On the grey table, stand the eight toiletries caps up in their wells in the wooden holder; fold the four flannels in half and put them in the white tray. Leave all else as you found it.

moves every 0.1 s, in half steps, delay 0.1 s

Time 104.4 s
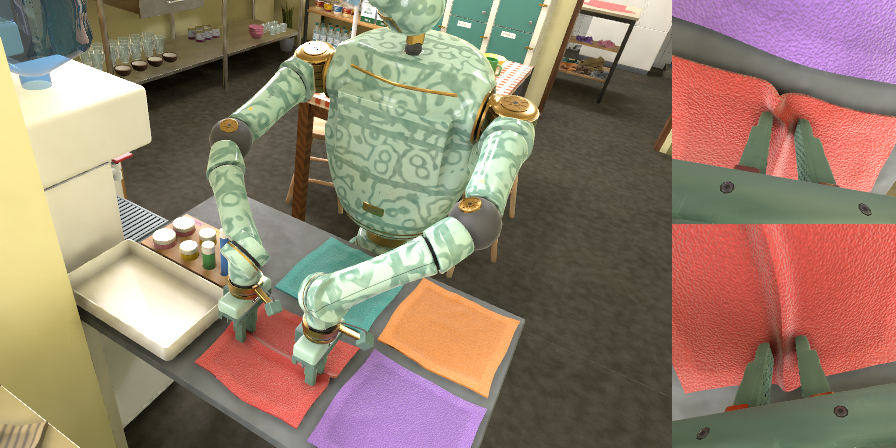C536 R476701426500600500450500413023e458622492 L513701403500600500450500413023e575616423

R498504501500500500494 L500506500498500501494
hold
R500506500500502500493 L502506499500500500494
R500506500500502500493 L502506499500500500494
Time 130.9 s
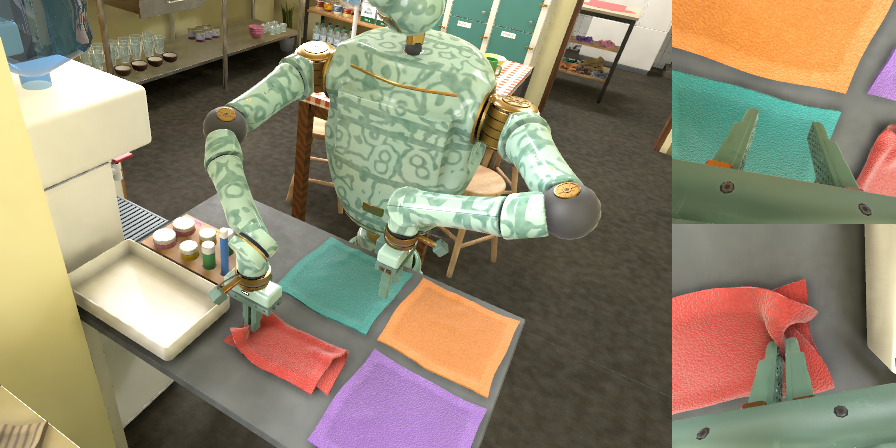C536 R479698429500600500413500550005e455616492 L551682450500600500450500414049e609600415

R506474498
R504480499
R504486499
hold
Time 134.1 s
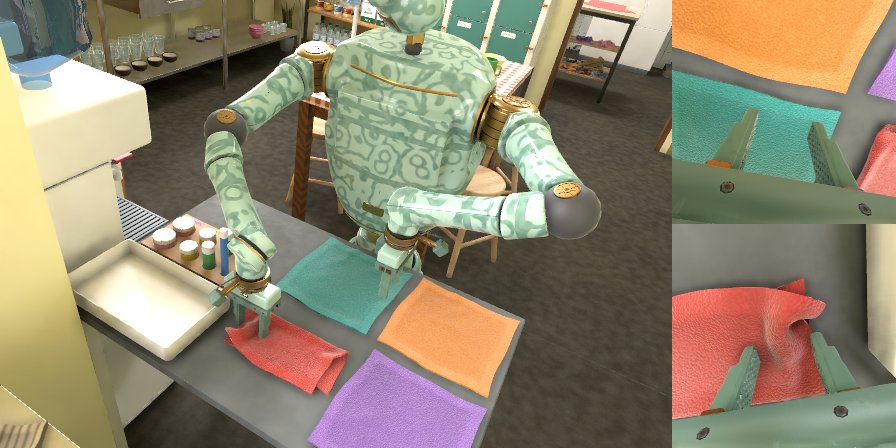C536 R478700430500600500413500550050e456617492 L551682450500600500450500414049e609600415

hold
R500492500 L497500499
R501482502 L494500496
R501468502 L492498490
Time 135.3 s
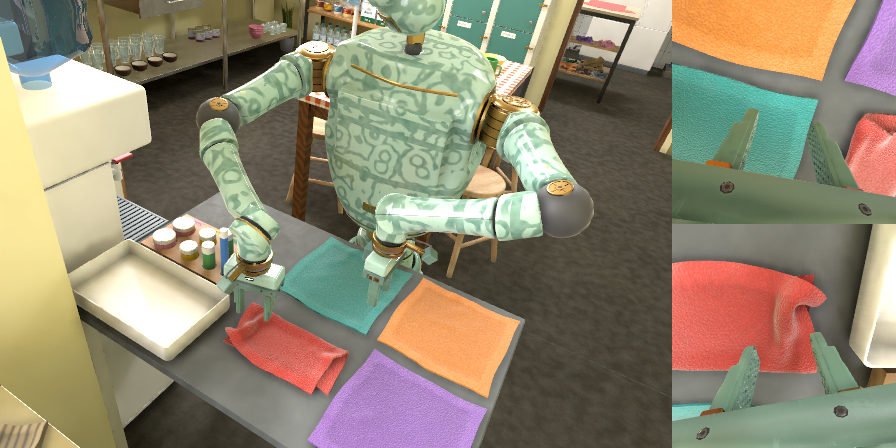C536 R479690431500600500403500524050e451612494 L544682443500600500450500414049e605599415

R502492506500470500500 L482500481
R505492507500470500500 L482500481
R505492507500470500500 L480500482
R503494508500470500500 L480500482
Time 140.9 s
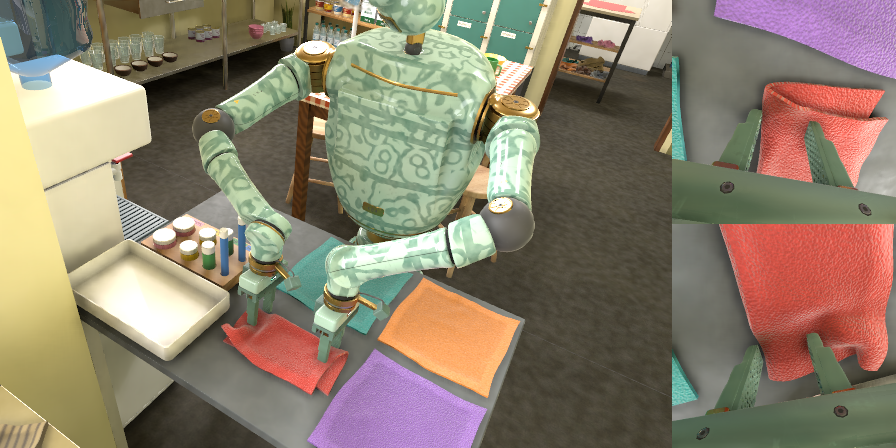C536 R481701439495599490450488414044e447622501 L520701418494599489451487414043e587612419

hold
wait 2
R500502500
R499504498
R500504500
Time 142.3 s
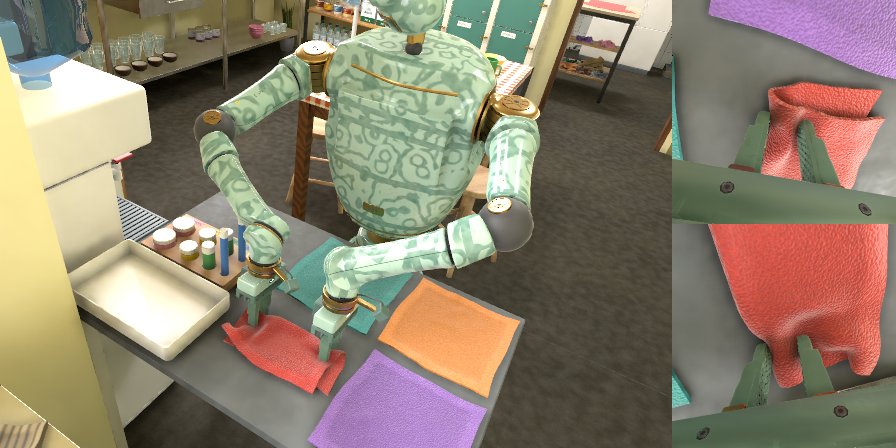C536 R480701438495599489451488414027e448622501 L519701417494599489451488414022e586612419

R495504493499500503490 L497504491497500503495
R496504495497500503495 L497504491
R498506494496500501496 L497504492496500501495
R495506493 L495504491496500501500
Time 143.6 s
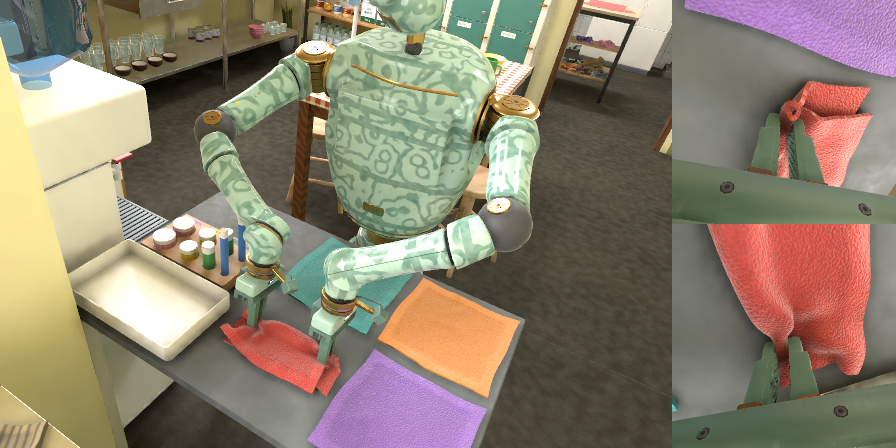C536 R479701435492599485451483415011e448622501 L518701415491598485451483415010e586612419

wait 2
R499496496 L498496494
R499488496502500499500 L498486494502500499500
R499476496 L498474494
R499462498504500499500 L498462494504500499500
R499450498506500498500 L499452496505500496500
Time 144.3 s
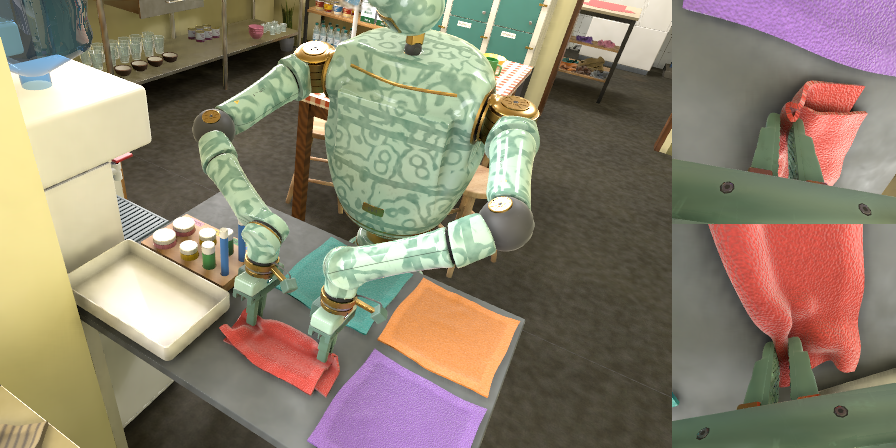C536 R479699434492599486451484414011e447621500 L517698413491599486451483414009e586611418

R497444497506500498500 L496444495505500496500
R496442495506500498500 L495442493505500496500
R495442493506500498500 L495442491505500496500
R493442488506500498500 L493444486505500496500
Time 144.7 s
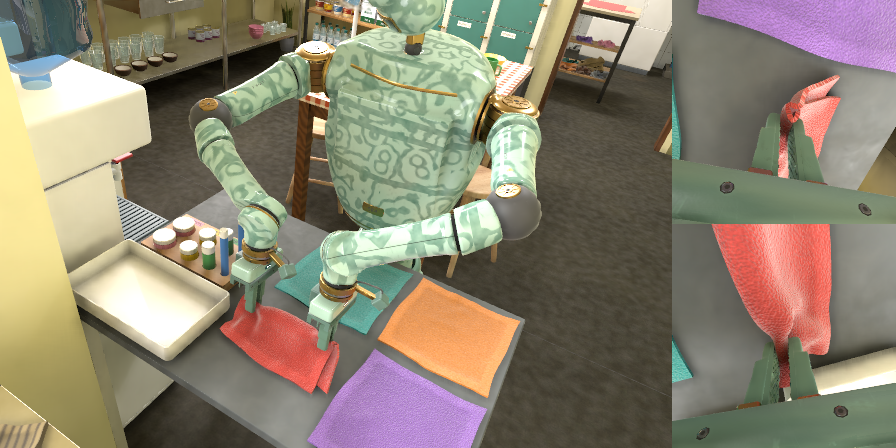C536 R478687434494599490451488414011e446614499 L516687412494599489450487414009e587604417

R492444484 L489446481
R487450477502500499500 L487450475502500499500
R483452472 L483452472502500499500
R482456468 L480454469
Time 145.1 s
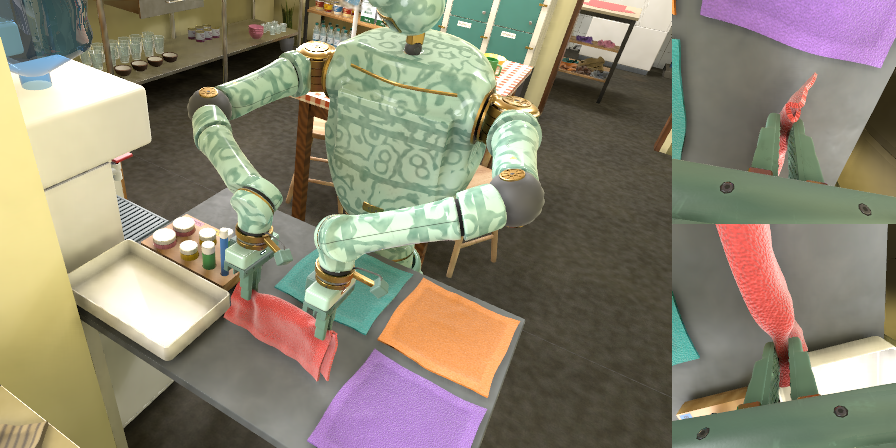C536 R476675430495600492451491414011e446608497 L514675408495600492450490414009e585597418

R479460467 L481458466
R483464470 L483464470
R487470475 L487470475
R489478481 L489476481
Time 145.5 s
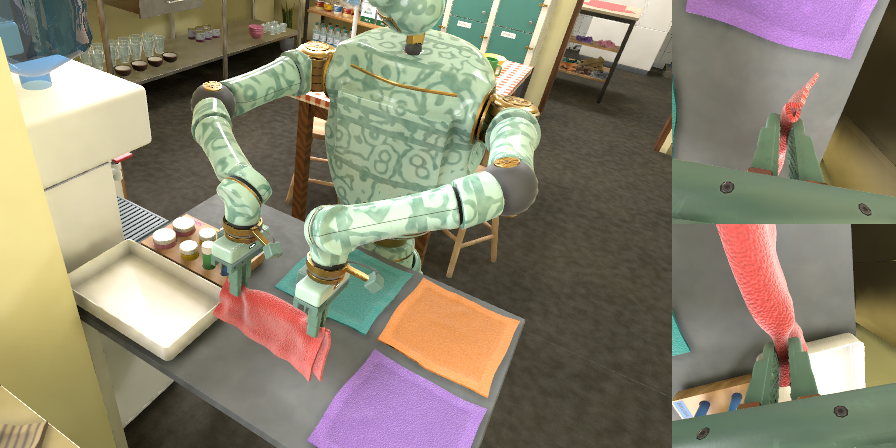C536 R472667423495600493451491413011e449604494 L510666401496600492450491414009e581593419

R493484488 L493482486
R496490495
L500496500
hold
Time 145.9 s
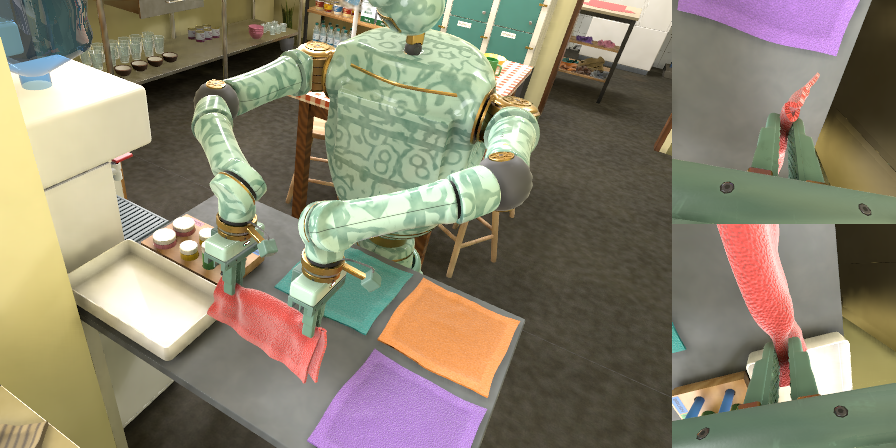C536 R470663420495600492451491413011e451602493 L508663398496600492450491414009e579592420

hold
hold
hold
hold
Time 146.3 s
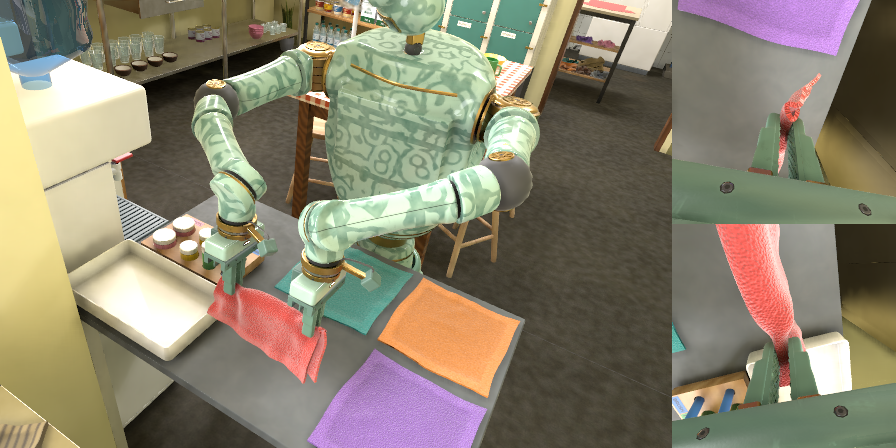C536 R470663420495600492451491413011e451602493 L508663398496600492450491414009e579592420

hold
B501499496
B502495484
B504489467
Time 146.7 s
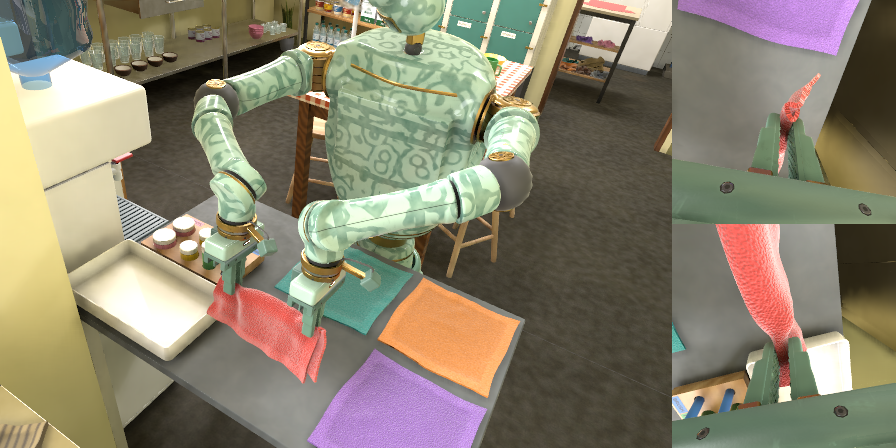C536 R470663420495600492451491414011e451602493 L508663398496600492450491414009e579592420

R494500502 B505484452
B507480440
R499498503499502498500 B507479434
B507479433
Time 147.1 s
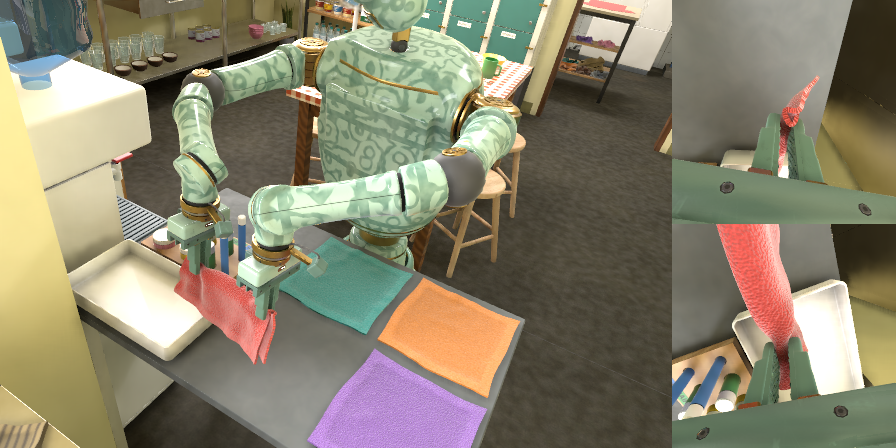C536 R448663435494600493439491421011e439602510 L482663408495600493439491421009e556592420

R503498501 B507479436
B506482445
B505487459
B503492475
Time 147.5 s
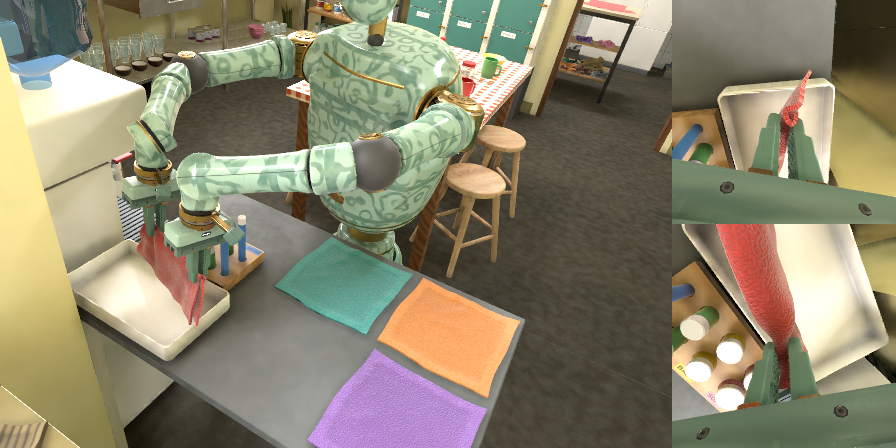C536 R421663460494600494425491434011e426602536 L450663428494600494425491434009e525592426

hold
hold
hold
hold
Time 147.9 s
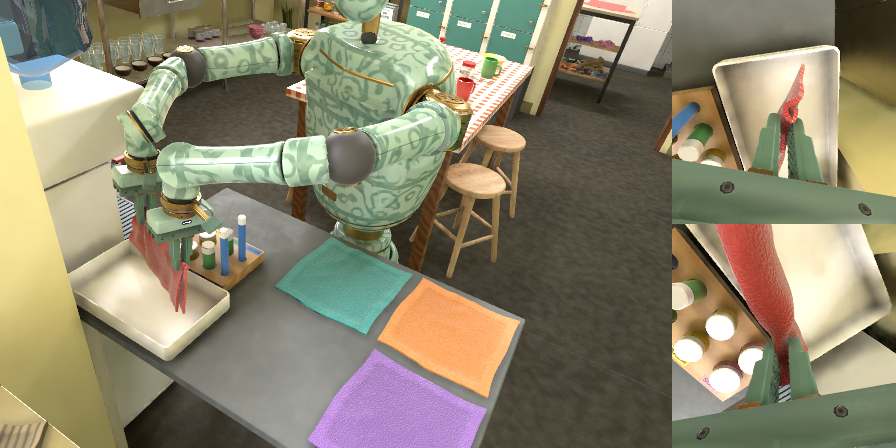C536 R416663467493600494422491437011e424602542 L443663433493600494422491438009e517592428

hold
hold
hold
hold
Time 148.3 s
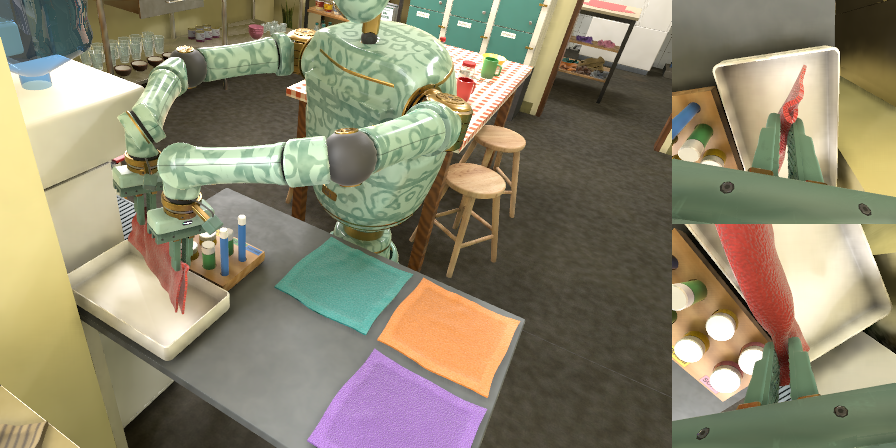C536 R416663467493600495422491437011e424602542 L443663433493600494422491438009e518592428

hold
hold
hold
R493498492499496503500 L497498497499496503500
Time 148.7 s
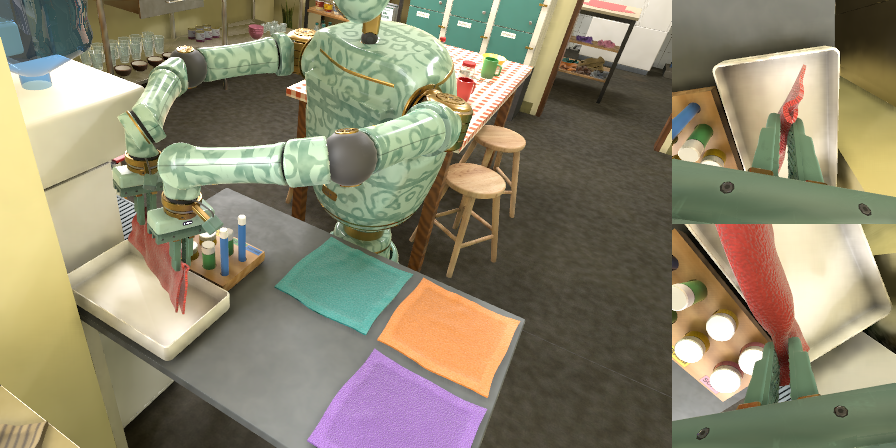C536 R416663467493600495422491437011e424602542 L443663433493600494422491437009e518592428

R481498483495492504500 L493498492495492504500
R471500474492486507500 L486500486492486507500
R464500466489484510500 L481500483490482508500
R460500461489482510500 L480500482488482509500
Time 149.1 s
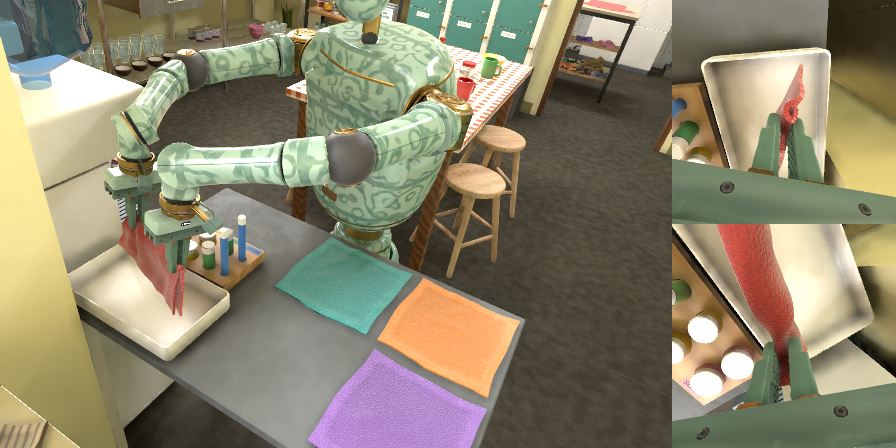C536 R411663462490599490428486432011e425604540 L441663431490599490428486432009e517592428

R460500461489480510500 L480498482489482510500
R460498459487480511500 L480498482489480510500
R460498459487480511500 L480498482489480510500
R461498459487480511500 L481500483489480510500
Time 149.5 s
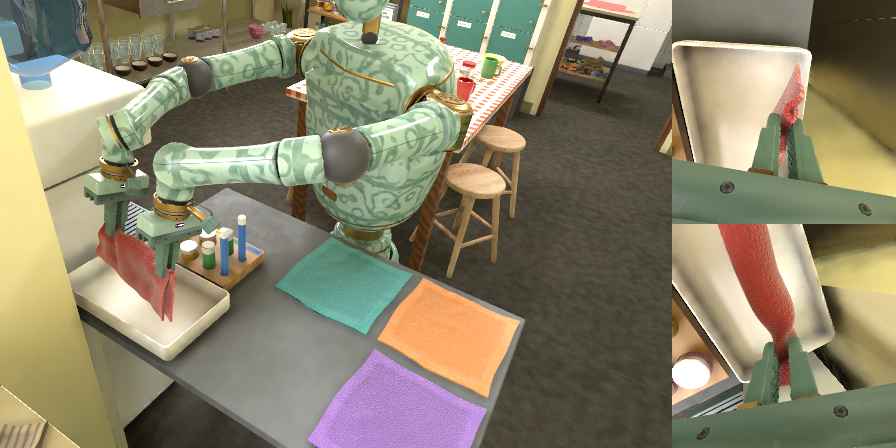C536 R402663454486597481439476424011e429606535 L437663427486597480440476424009e515593430

R464500460489482510500 L481500483490482508500
R470500466491484510500 L483498487492486507500
R478498476492488507500 L488498491494488507500
R490498489
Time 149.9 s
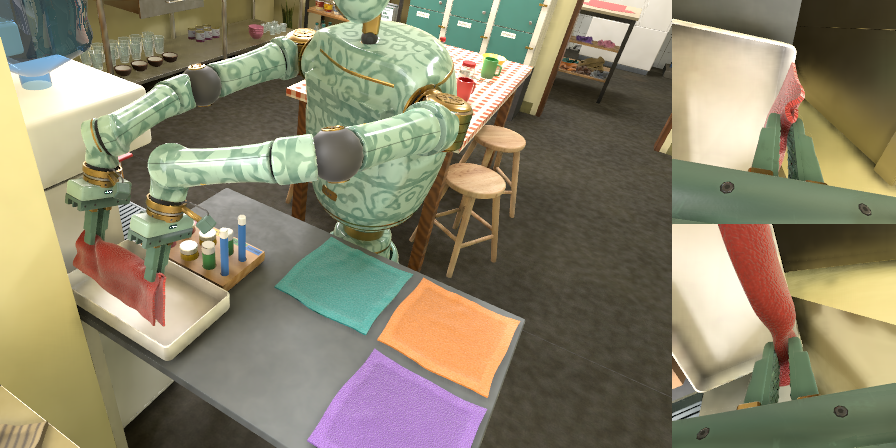C536 R396663447484595473450468420011e435607527 L433663424483595473450468420009e512594432

R497498497 L500498500498498501500
L501498502
hold
R502500499 L501500502
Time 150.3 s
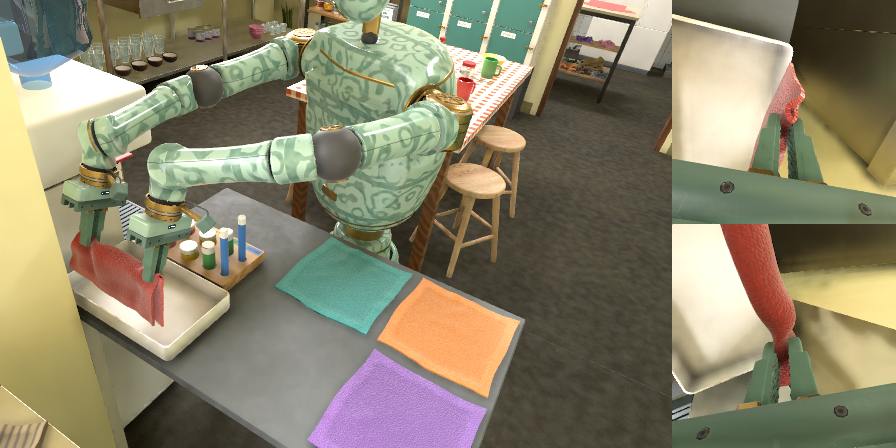C536 R394663445483594470452466419011e437607525 L432663423483594470453466419009e512594433

R502512499500498500500e496524501 L501512502e497510497
R503532501e487558505 L500530500e495524491
R498550501e484578508 L500546500e493534488
R496550500500500500500e487580505 L499548498e493534488
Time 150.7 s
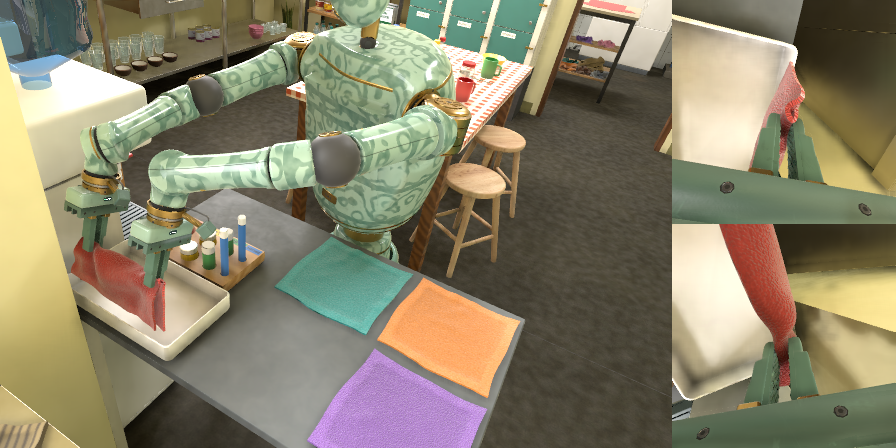C536 R395668445484594470453466419011e436613526 L432668423483594470453466419009e511596432

R500540500e487578505 L500540500e494532485
R501526502e483574506 L503526501e496526482
R501510502e489558504 Le499512485
R501498502499500503500e496528501
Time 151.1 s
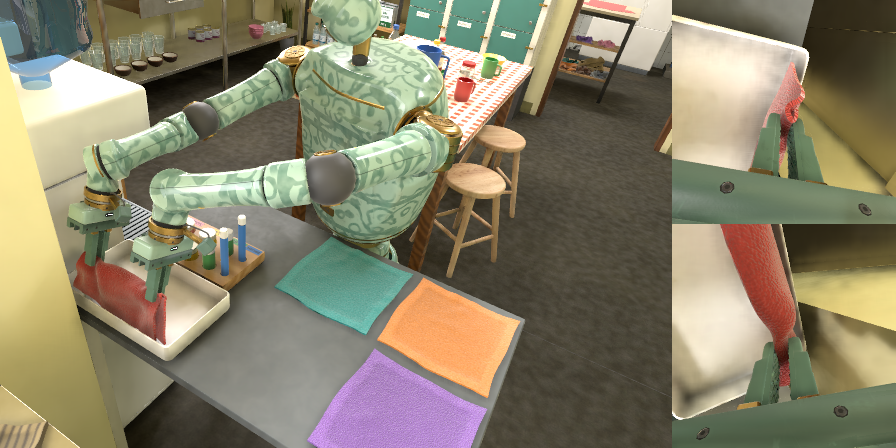C536 R394676445484594470453466419011e433630527 L432676423483594470453466419009e510603429

hold
hold
L501502502
hold
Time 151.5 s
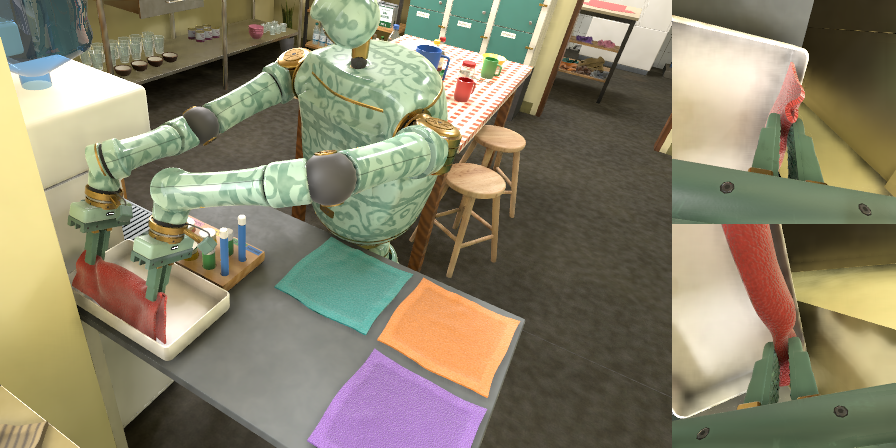C536 R394675445482594470453465419011e433633527 L432675423483594470453466419009e510603428

hold
R503496501500500500500
hold
hold
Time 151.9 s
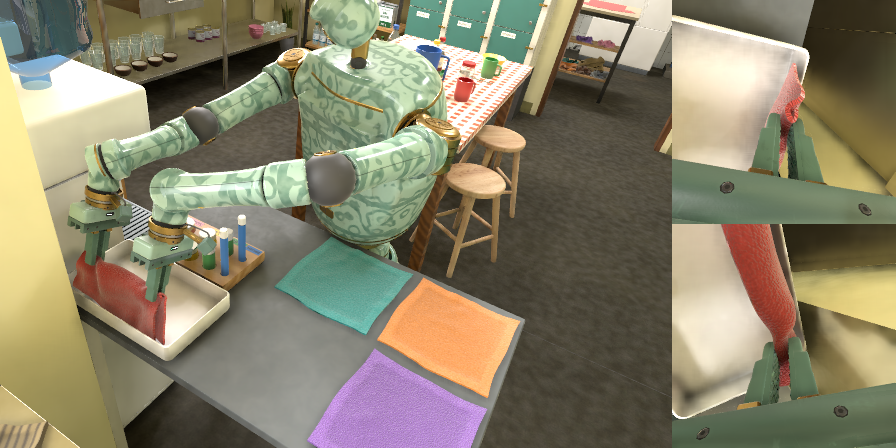C536 R394675445483594470453466419011e433633527 L432676423483594470453466419009e510603428

hold
hold
hold
R501506504502500499500 L504506505502500499500
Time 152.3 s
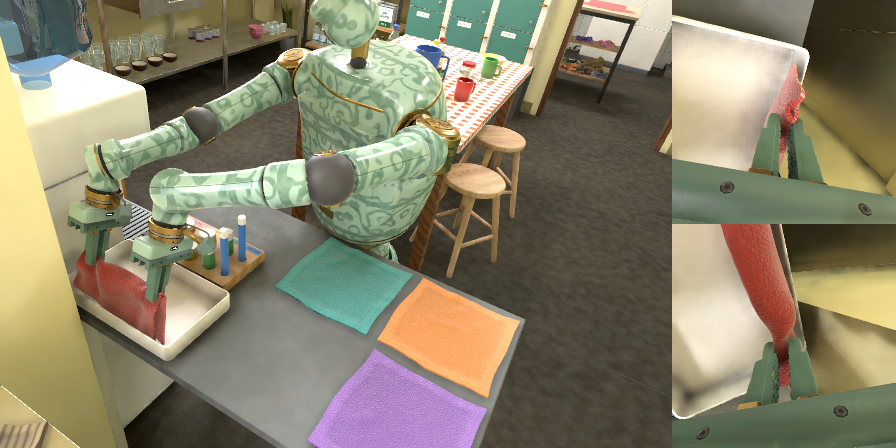C536 R394676445483594470453466419011e433633527 L432676423483594470453466419009e510603428

R505514509503500497500 L505514509
R509524514503500497500 L509522514504498499500
R511528519505500496500 L513528517505498496500
R515530522506500498500 L514530520505500496500
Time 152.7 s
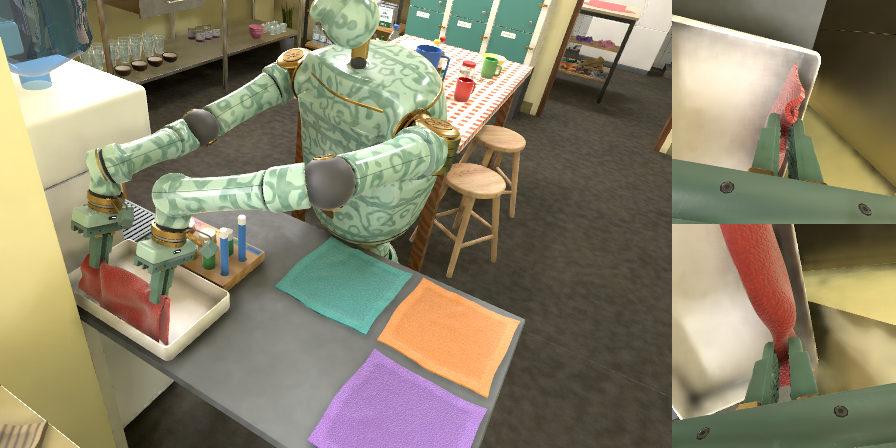C536 R396680447484595472452468418011e433635528 L433680425484595472453468418009e510605428

R515530522508500497500 L515530522506500498500
R515530522505500496500 L515530522506500498500
R515528522505500496500 L513530523506500498500
R513530525505500496500 L513528523505500496500
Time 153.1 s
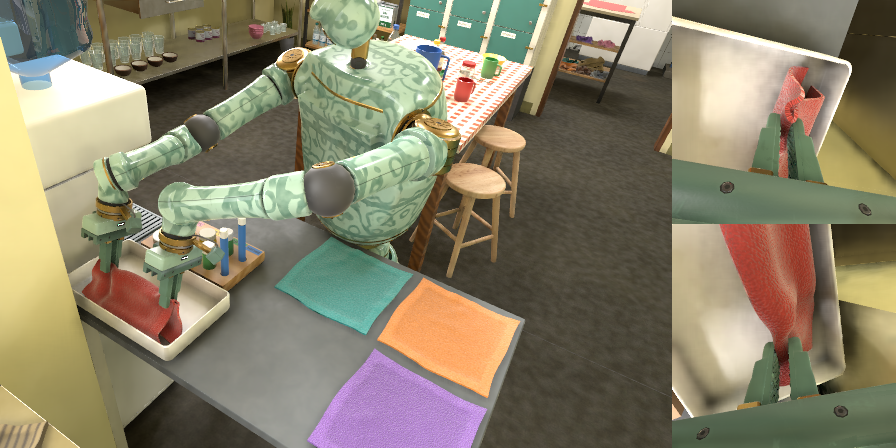C536 R399686452487596476451473417011e433640531 L436686430486596476452472417009e510608428

R513528525506500498500 L515528524505500496500
R515528524506500498500 L515528524508500497500
R517526524507500495500 L516528526508498497500
R517526528507500495500 L517526528507498495500
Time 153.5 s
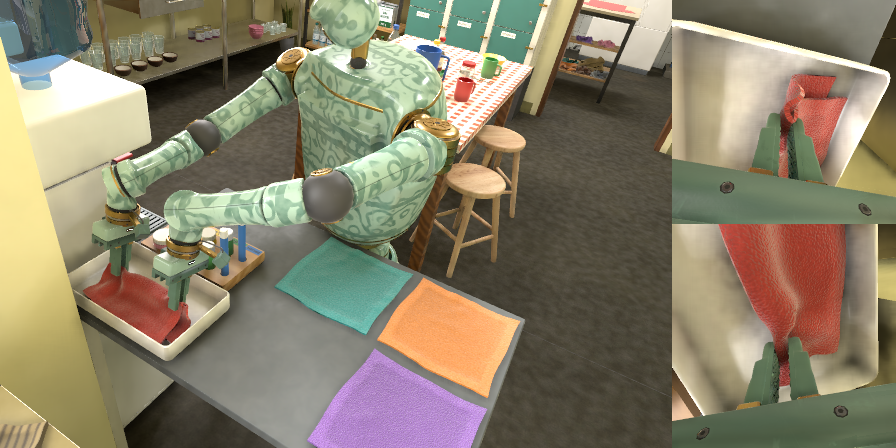C536 R402693457489597480451477416011e432645535 L439693435488597480451477416009e510612428

R515522529507500495500 L517522528507500495500
R513518523 L513518523
R512510515505500496500 L510512516504500499500
R508506510 L505506509504500499500
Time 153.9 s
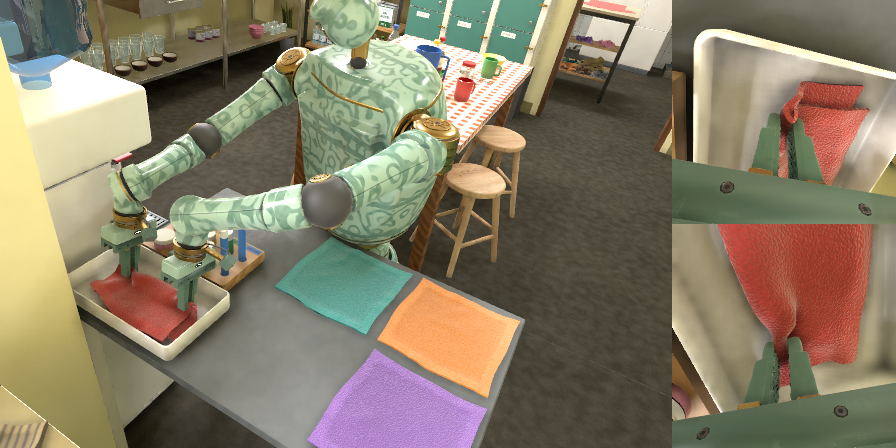C536 R404697462491598484450482415011e432649539 L442697440491598484451481415009e510614428

L503500503
hold
hold
R501500504502500499508 L501498504501500497510
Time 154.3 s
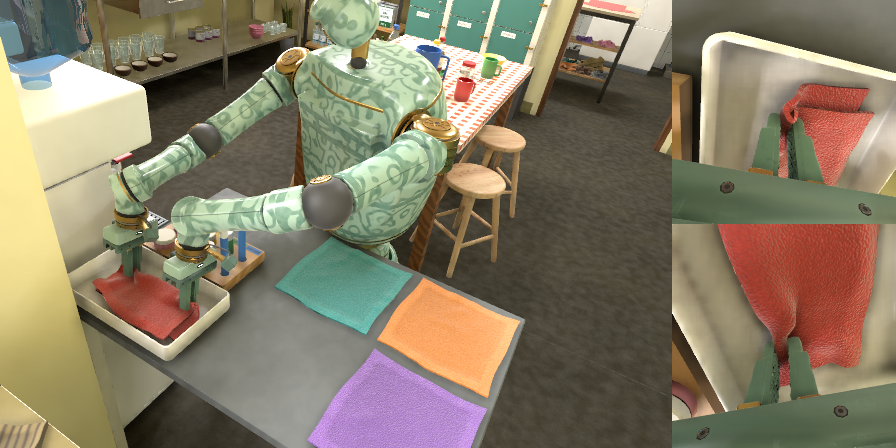C536 R405698462492599485450483415011e432649539 L442698440491598485451483415009e511615428

R502500506504500499518 L503498508503500497519
R505498509508498497500 L505498509507500495500
R508496510509498497509 L506496511509500497510
R505496509508500497500 L505496509508500497500
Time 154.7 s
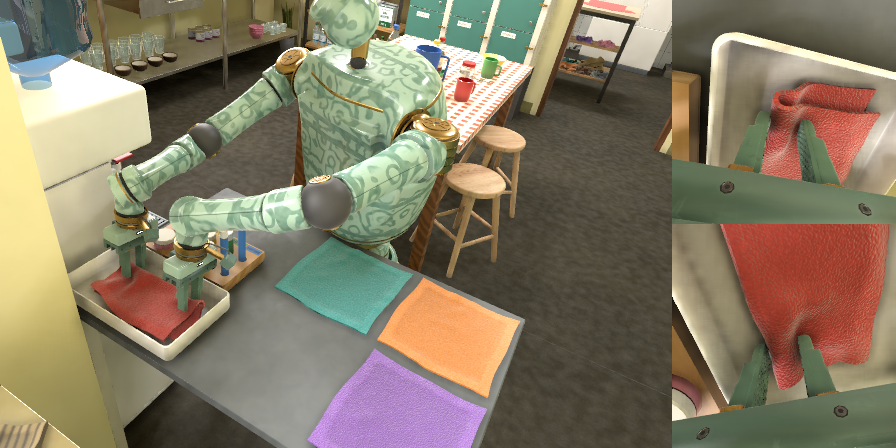C536 R405698464493599488450486414029e432649538 L443698442493599488450486414028e510615428

R505498507505500496500 L505498509505500496500
R502498506 L504498505503500497500
hold
hold
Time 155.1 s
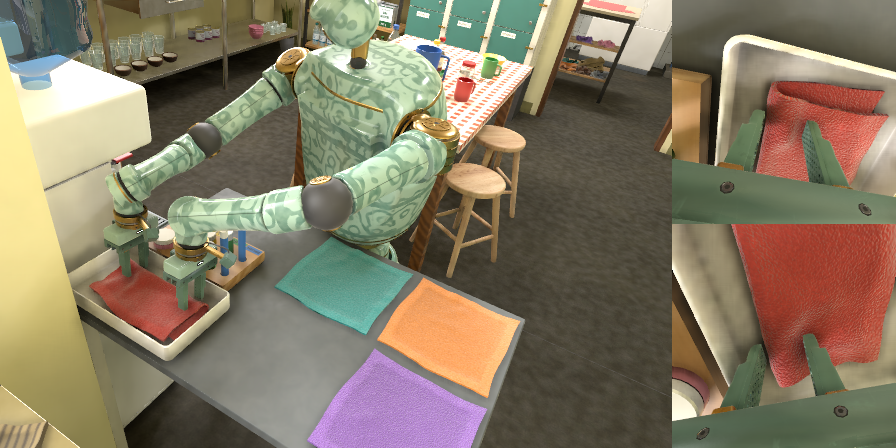C536 R406697465496600492450491414038e433648537 L444697443496600492450491414038e511615428

hold
R502488499 L500488500
R502474499501500502504 L502476499500500500503
R502458499 L502460499
R503448497500502500500 L501448497501500502503
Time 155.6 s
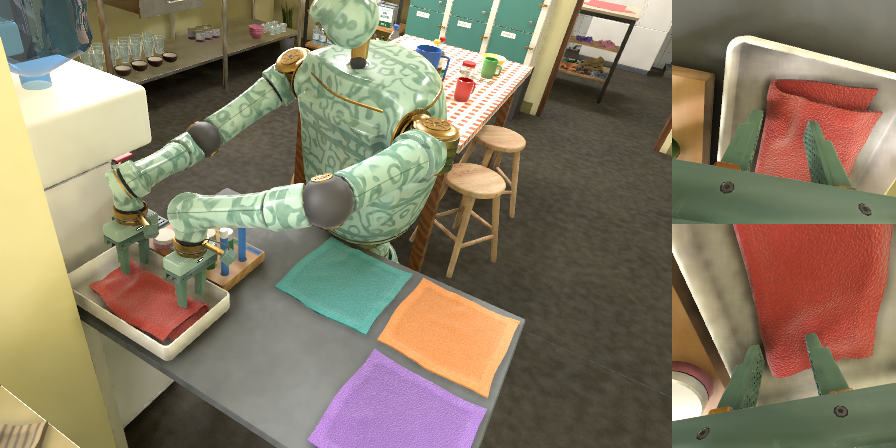C536 R406694465495600492450491414042e432647537 L444694443496600492450491414041e511614427

R504444494 L502444495
R505446492500500500505 L505446492
R506446487 L506446487
R505446483 L505446485499500498505
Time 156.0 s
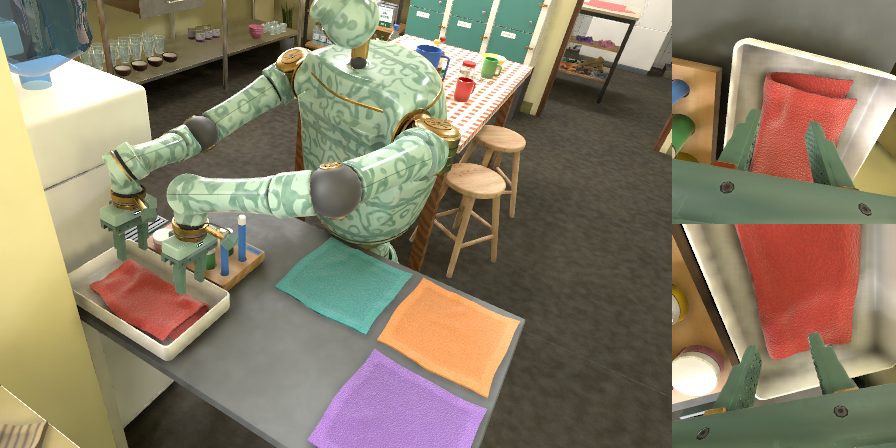C536 R407682463495600492450491414047e430643536 L445682441495600492450491414044e513607425

R505446483 L505448485
R505448485500500500503 L505450485
R506458487 L506456487
R505470492 L504468492
